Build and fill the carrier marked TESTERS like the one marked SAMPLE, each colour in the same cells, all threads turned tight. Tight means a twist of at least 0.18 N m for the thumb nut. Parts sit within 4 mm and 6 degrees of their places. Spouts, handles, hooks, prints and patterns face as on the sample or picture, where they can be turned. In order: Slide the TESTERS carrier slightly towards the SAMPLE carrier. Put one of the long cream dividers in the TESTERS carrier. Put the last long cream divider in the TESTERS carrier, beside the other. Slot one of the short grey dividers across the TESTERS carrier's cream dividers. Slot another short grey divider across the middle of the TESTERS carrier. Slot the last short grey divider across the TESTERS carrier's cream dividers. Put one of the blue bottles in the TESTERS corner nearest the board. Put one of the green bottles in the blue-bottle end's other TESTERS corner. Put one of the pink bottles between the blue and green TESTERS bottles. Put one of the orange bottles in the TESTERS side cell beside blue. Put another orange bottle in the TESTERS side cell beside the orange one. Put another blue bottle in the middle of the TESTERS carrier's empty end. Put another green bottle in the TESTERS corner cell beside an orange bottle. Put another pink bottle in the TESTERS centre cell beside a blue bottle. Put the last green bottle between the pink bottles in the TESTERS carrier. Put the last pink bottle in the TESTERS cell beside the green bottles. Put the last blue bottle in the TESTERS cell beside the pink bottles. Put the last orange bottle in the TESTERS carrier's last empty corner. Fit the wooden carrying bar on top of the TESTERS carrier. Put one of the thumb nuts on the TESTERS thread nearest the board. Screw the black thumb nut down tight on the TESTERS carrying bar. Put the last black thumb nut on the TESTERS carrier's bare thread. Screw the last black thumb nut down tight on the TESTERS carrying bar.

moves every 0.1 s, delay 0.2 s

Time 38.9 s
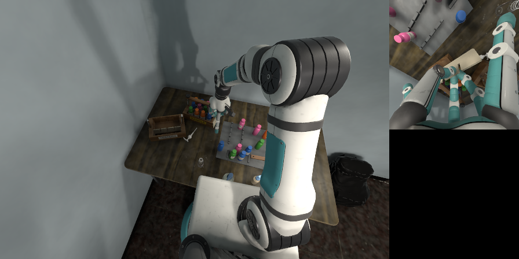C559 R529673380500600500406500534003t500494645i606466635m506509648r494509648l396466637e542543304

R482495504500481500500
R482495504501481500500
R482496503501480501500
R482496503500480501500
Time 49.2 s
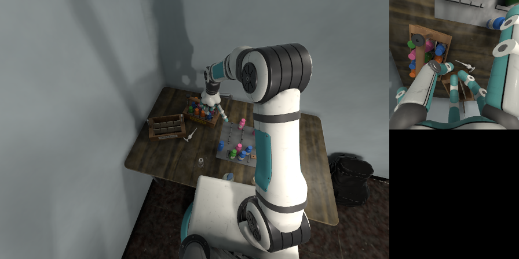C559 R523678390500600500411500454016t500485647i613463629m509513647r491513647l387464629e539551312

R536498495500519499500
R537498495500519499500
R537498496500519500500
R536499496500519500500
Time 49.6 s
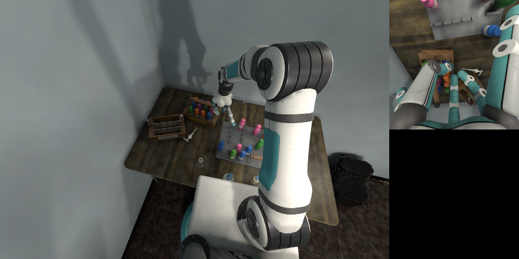C559 R538677389500600500402500481016t500485647i613463629m509513647r491513647l387464629e545549311

R536499496500519500500
R536498496500519500500
R536498496500519500500
R536498496500519499500
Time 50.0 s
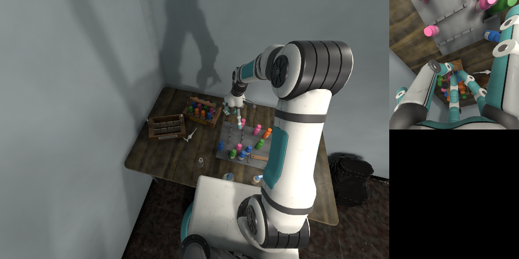C559 R553677388500600500400500510016t500485647i613463629m509513647r491513647l387464629e552548310

R537498495500519499500
R537498495500519500500
R536499496500519500500
R536499496500519500500
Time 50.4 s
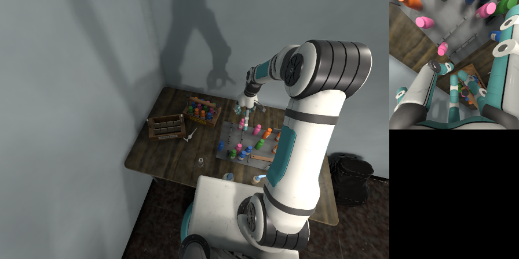C559 R571677386500600500409500541016t500485647i613463629m509513647r491513647l387464629e560547309

R536499496500520500500
R537498496500520500500
R536498495500519499500
R536499495500519499500
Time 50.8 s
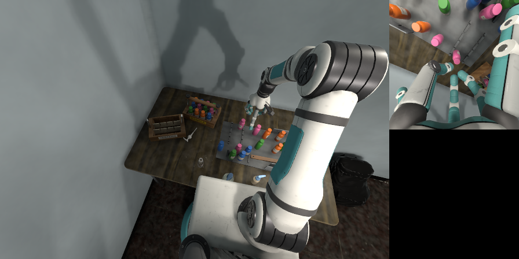C559 R586677385499600500425500566016t500485647i613463629m509513647r491513647l387464629e566548309

R536499496500519500500
R536499496500519500500
R536499496500519500500
R536500496500519499500
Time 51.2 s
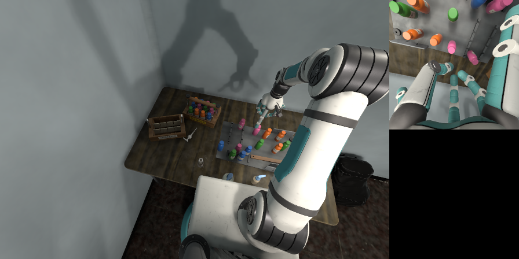C559 R601676383500600500446500584016t500485647i613463629m509513647r491513647l387464629e573550309

R536502495500519499500
R536504495500519500500
R535505496501519500500
R535507496500519500500
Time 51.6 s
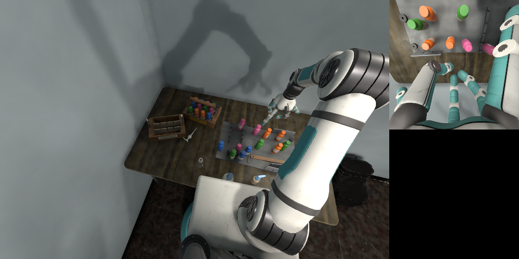C559 R617677382500600500472500596016t500485647i613463629m509513647r491513647l387464629e580553309

R534509496500519499500
R535513496500519499500
R534519496500519500500
R532529496500517500500
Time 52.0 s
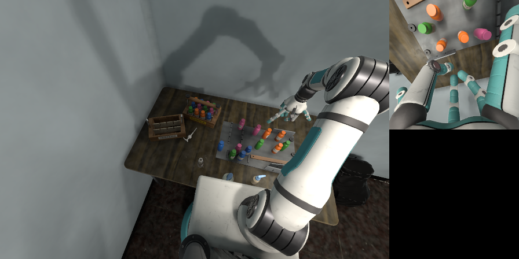C559 R632682380500600500500500600016t500485647i613463629m509513647r491513647l387464629e588559311

R528537497501514499500
R518537498501509499500
R509530498
R502516498500501500500
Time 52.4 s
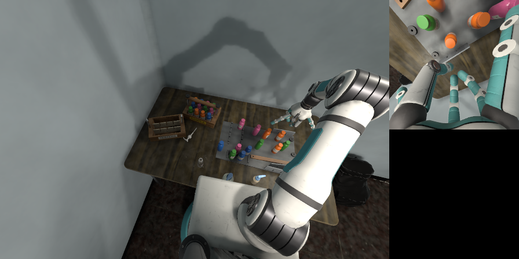C559 R643694379500600500520500598016t500485647i613463629m509513647r491513647l387464629e594568313

R500504499
hold
hold
hold
hold
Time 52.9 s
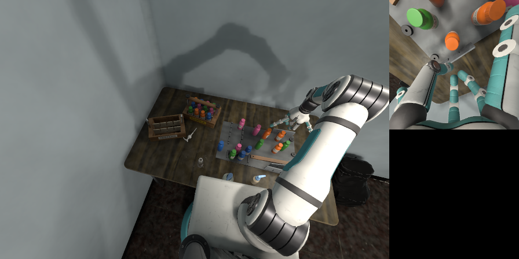C559 R644701379500600500522500598016t500485647i613463629m509513647r491513647l387464629e597573316

R499499500
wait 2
R499499499i503499497l498499498
Ri502499498l501500501
Ri493502506l507502506
Ri493502506l507502506
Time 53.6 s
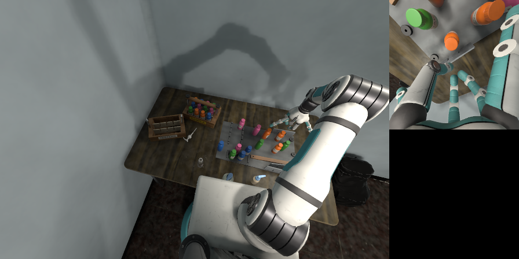C559 R644701379500600500522500598016t500485647i615463627m509513647r491513647l386463628e597573316

Ri493503506l507502506
Ri493503506l507502506
Ri493503506l507502506
Ri492502505l508503505
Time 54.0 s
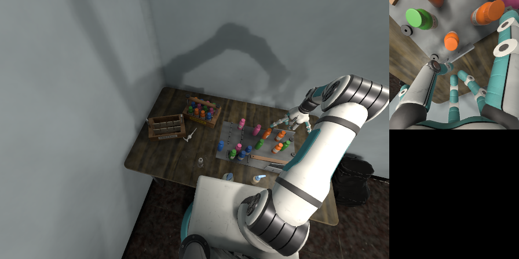C559 R643701379500600500522500598016t500485647i607465634m509513647r491513647l393465634e597573316

Ri492502505l506502504
Ri492502505l505502503
Ri492503505l507502504
Ri492503504
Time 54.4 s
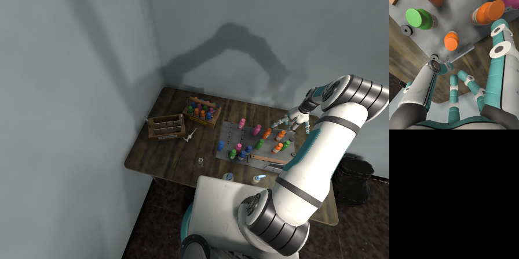C559 R644701379500600500522500598016t500485647i597468641m509513647r491513647l402468641e597573316

Rl506502503
Rl502501501
Ri496501502l504501502
hold
Rl503501501
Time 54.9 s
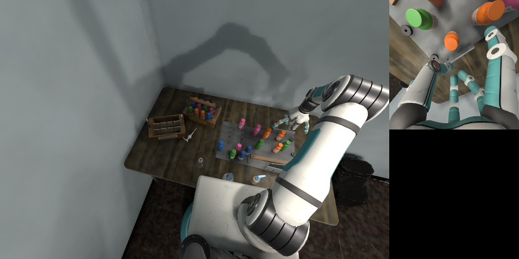C559 R643701379500600500522500598016t500485647i589471645m509513647r491513647l409470645e597573316

hold
Rl502501500
Rl502501501
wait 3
R500508499
R500518499
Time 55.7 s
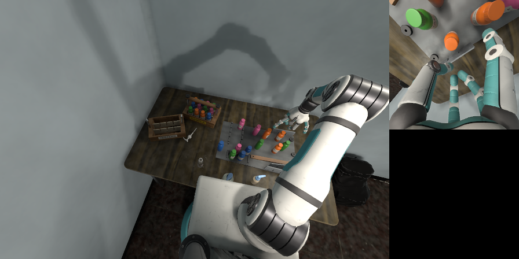C559 R643701379500600500522500598016t500485647i586472647m509513647r491513647l414472647e597573316

R500524499
R500525499
R500522499
R499518499
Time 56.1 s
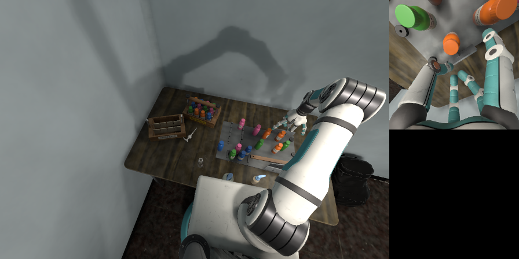C559 R644709379500600500522500598016t500485647i586472647m509513647r491513647l414472647e599579318

R500510499
hold
hold
hold
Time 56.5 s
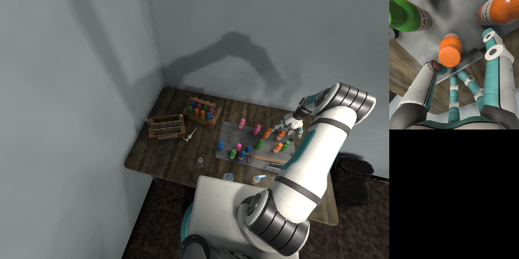C559 R644716379500600500522500598016t500485647i586472647m509513647r491513647l414472647e600583319

Rt500505500m498497500r502497500
hold
Rt500505500m498497500r502497500
Rt500506499m498497500r502497500
Rm498497500r502497500
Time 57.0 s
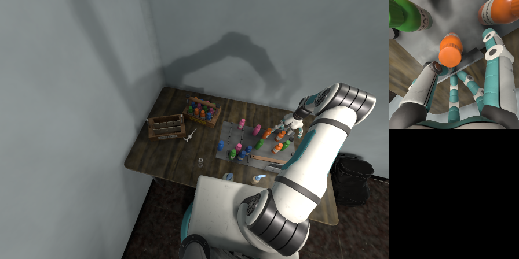C559 R644715379500600500522500598010t500489647i586472647m508511647r492511647l414472647e600583319

Rt500503499m498497500
Rt500504498m497497500r503496499
Rt500505496r504496498
Rt500506496m496497499r505495497
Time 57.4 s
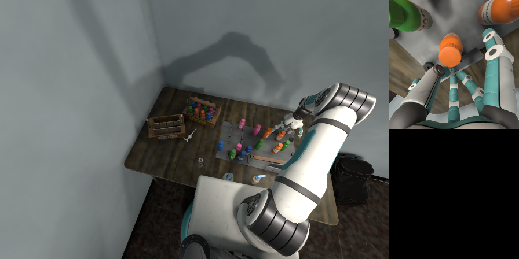C559 R644715379500600500522500598005t500492647i586472647m507509648r493509648l414472647e600583319

Rt500507495m494495496r506494496
Rt500507496
Rt500508496
R499497500
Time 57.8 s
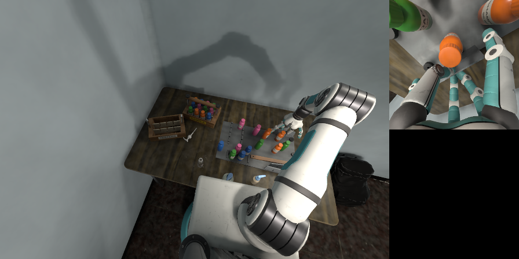C559 R644715379500600500522500598003t500493646i586472647m506509648r494509648l414472647e600583319

R499489499
R499479499
R500468499
R500461499
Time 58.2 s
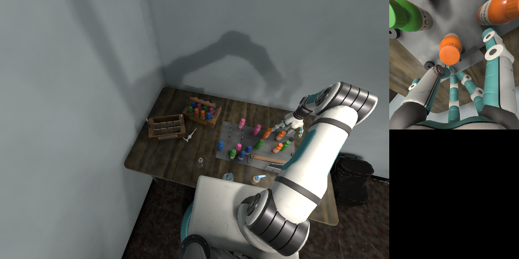C559 R643713379500600500522500598003t500493646i586472647m506509648r494509648l414472647e599582319

R500460499
R500466499
R499480499
R500492500
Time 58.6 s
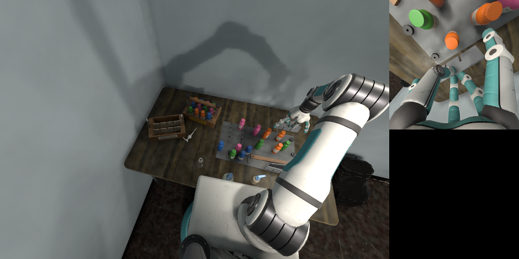C559 R644696379500600500522500598003t500493646i586472647m506509649r494509648l414472647e596570314

hold
hold
R499487499t500501499i527491482m497495497r503495497l473491482
R497473499t500506496i523493485m494491494r506491494l476492485
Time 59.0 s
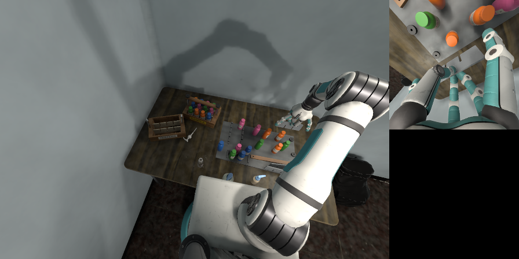C559 R644694379500600500522500598003t500493646i586472647m506509649r494509648l414472647e596569314

R491460500500501500500t500511493i513496492m491487491r509488491l487496492
R481456500500503500500t500515491i495502503m490487491r510487491l505501503
R469458501500505500500i494502504m490488491r510488491l506502505
R458466501500507500500i494502504l506502504
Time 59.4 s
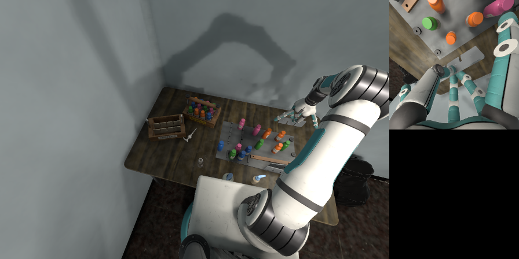C559 R640680380500600500524500597002t500493646i604466636m506507648r494507648l396466636e591560310

R451476502500509500500i493502504l506502504
R448484503500510500500
R447490503500510500500i494502503l506502503
R446494502500510501500i495502503l505502503
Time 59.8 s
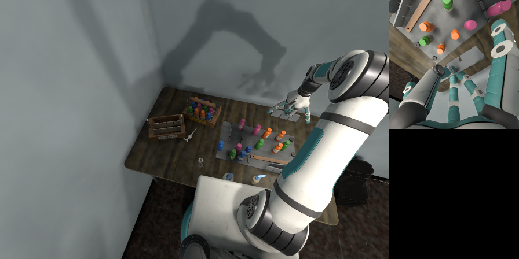C559 R620669381501600500536499593002t500493646i596469641m506508648r494508648l403468641e580550305

R445497502500510501500
R445498502500511501500i497501502l504501502
R446498503500511501500i497501502
R446499502500510501500
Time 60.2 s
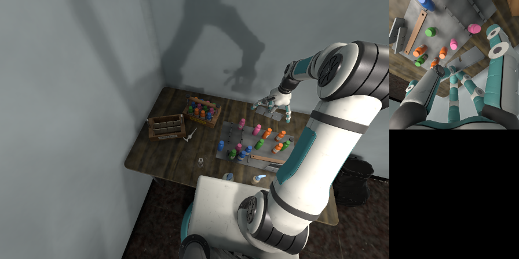C559 R597667383501600500550499587002t500493646i591470644m506508648r494508648l408470644e569545304

R446499502500510500500
R446498502500510500500
R446498503500510501500
R446498503500510501500
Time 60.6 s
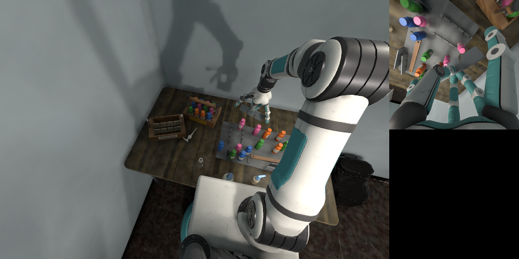C559 R573667384501600500563499578002t500493646i589471645m506508648r494508648l410471645e560543303

R446498502500510501500
R446498502500510501500
R447498503500511501500
R447498503500511500500
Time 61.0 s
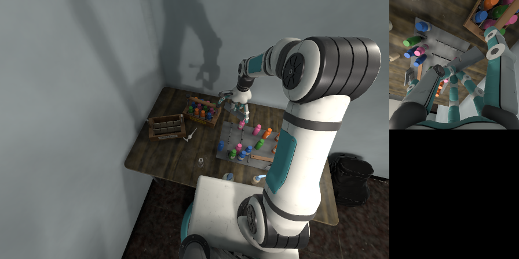C559 R550666386501600500574500568002t500493646i589471645m506508648r494508648l410471645e551543304

R446499502500510500500
R446499502501510501500
R447500502501510501500
R447500502500510501500
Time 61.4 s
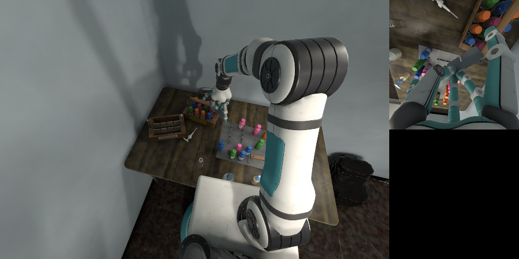C559 R527666387501600500583499555002t500493646i589471645m506508648r494508648l410471645e542544305

R447503502500510501500
R447505502500510501500t500514491m491489492r509488492l501501500
R447508502500510500500
R448511502501510500500
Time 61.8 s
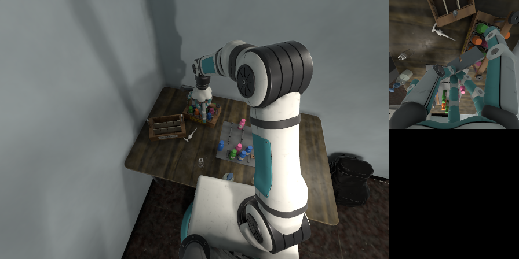C559 R506668388501600500590500544002t500493646i589471645m506508648r494508648l410471645e535547307

R449516502501510501500
R452521502500510501500
R456528502500510501500
R461534502501510501500t500515490
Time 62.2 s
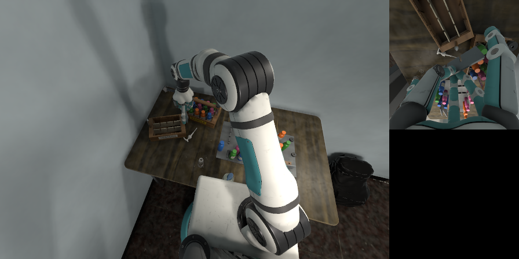C559 R481675390501600500596499528002t500493646i589471645m506508648r494508648l411471645e521558313

R470540501501508501500
R479542500500505500500
R489538500
R495530499501501501500
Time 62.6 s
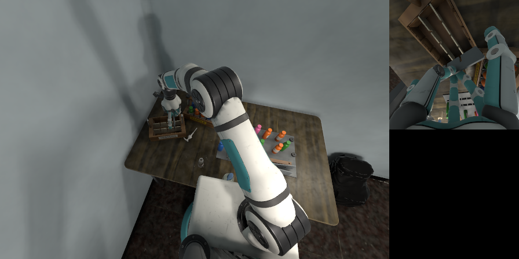C559 R468692391501600499599499516002t500493646i589471645m506508648r494508648l411471645e512572319

R499516499
hold
hold
hold
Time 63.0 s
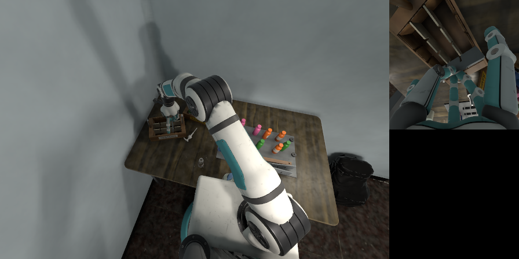C559 R466700391500600500599500515002t500493646i589471645m506508648r494508648l411471645e510577321

hold
R501499499
R502499499
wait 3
R502499499498499499500
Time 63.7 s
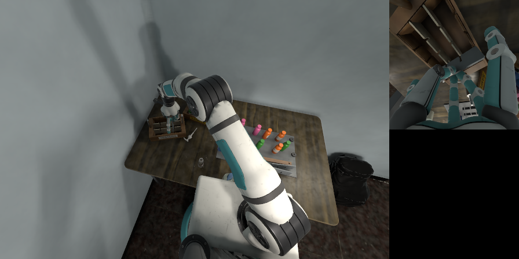C559 R466701391500600500599500515002t500493646i589471645m506508648r494508648l411471645e510577321

R504500500495498497500
R504502501494498496500
R503504500
R501505499499500499500
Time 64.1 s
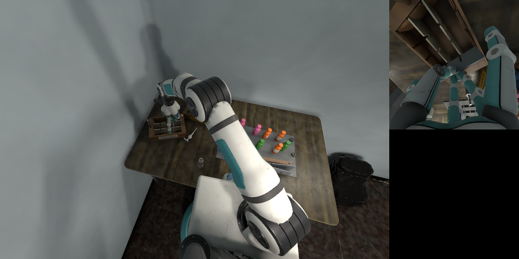C559 R467701392504600494598497517002t500493646i589471645m506508648r494508648l411471645e509581322

R501503499
R500503501
R501503501502500500500
R501503499503500501500
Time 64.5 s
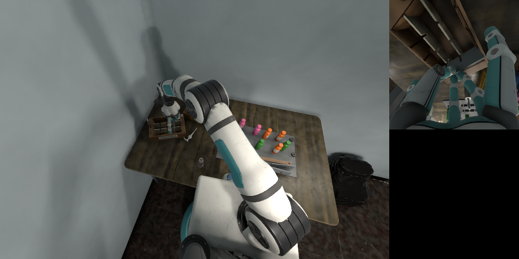C559 R468703392505600493598496517002t500493646i589471645m506508648r494508648l411471645e509583323

R500502497504500501500
R500503496503500500500
R499503496502500500500
R499504497502500501500
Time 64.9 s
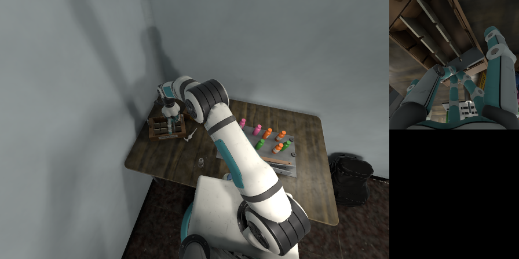C559 R467705392504600497598496517002t500493646i589471645m506508648r494508648l411471645e509583323

R499503498
R500504498
R500505499
R501505499
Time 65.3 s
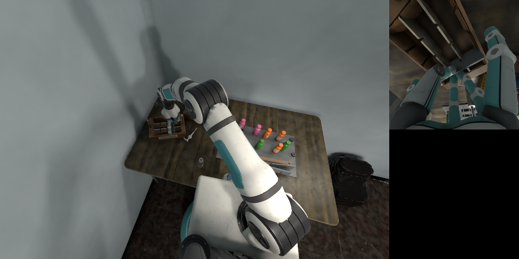C559 R467707391504600499598497517002t500493646i589471645m506508648r494508648l411471645e508583322

R501504499
R501504499
R501504499
R501505499
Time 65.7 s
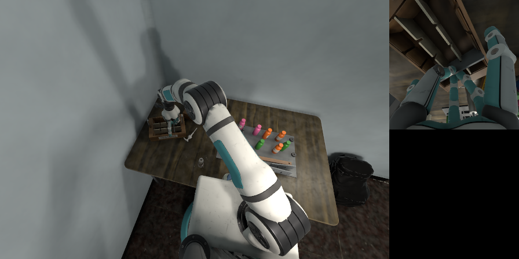C559 R467710391504600499598497517002t500493646i589471645m506508648r494508648l411471645e508584323

R501505499
R501505499
R501505499
R501505499
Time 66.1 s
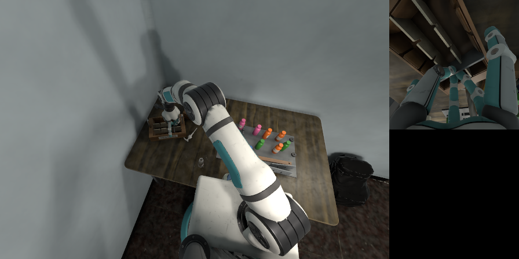C559 R467712391504600499598497517002t500493646i589471645m506508648r494507648l411471645e508586323

R501505499
R501505499m491490493r509489492
R502505499
hold
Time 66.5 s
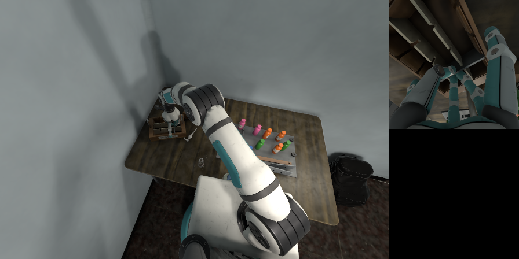C559 R467715391504600499598497517002t500493646i589471645m506508648r494507648l411471645e507588324

hold
hold
R501499499
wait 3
Rt500511493m494493495r506492495
Rt500503498m498498499r502498499
Rt500499500m500501500r500501500
R501499499r500501500
Rt500500499m500501499r500501499
Rt500500499m501501499r500501499
Rt500497499i502499499m502503499r498503499l498499499
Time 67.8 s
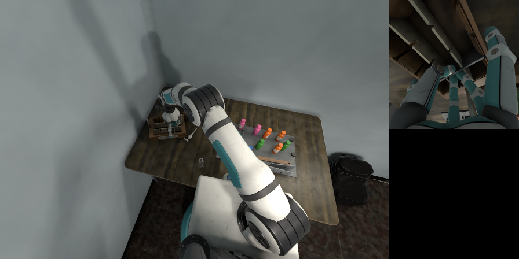C559 R467715391504600499598497517005t500491647i589471645m507509649r493509649l411471645e507588324

Rt500493500i510497495m503505500r497505500l490497495
Rt500492500i515495491m502504499r498504499l484495491
Rt500496501i517494488l485495490
R501496499t500500501i514495490l486495490
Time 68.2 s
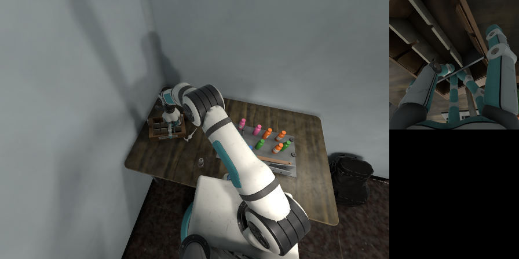C559 R467715391504600499598497517014t500485646i597469641m508512647r491512647l403469641e507588324

R501484499i510497492l490497492
R501470499t500501500m501500500l494498495
R501456498501500502500m500499500l498499498
R504449497501501503500i501499499r500499500l497499497
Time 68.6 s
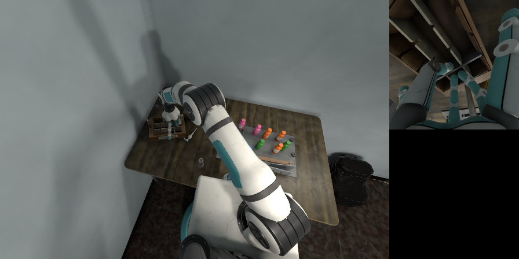C559 R467709391503600499598497517016t500484647i611464631m510513646r491513647l389464631e508584323

R514449493500503503500
R526456488500506501500i501500499
R538471483500510500500
R546485480499514500500
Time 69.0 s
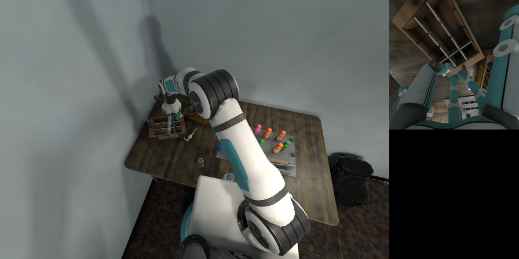C559 R472689389500600501599500513015t500485647i612463630m509513646r491512647l389464631e515567316

R550496478499517500500
R551501478500518499500
R551504477500518499500
R551505477500518500500
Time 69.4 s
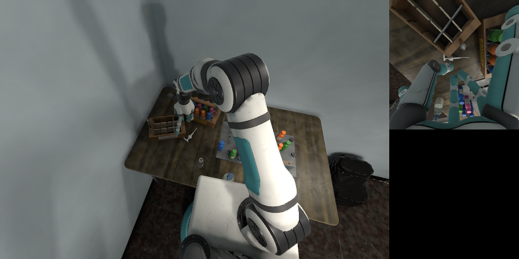C559 R492686380500600500599500489015t500485647i613464629m509512646r491512647l389464631e525555311

R551505478500518500500
R551504478500518500500
R551504477499518499500
R551505477499518499500
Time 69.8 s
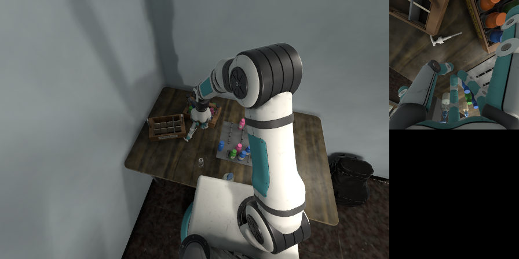C559 R514689371499600501593501463015t500485647i613464629m509512646r491512647l389464631e534548308

R551505478500518500500
R551505478500518500500
R551505477500517499500
R551505477500517499500
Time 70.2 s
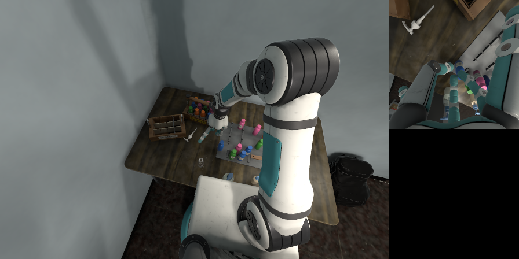C559 R536691362499600500580501439015t500485647i613464629m509512646r491512647l389464631e544544305

R550505477500518499500
R551505478500518500500
R551505478500518500500
R551505477500518499500
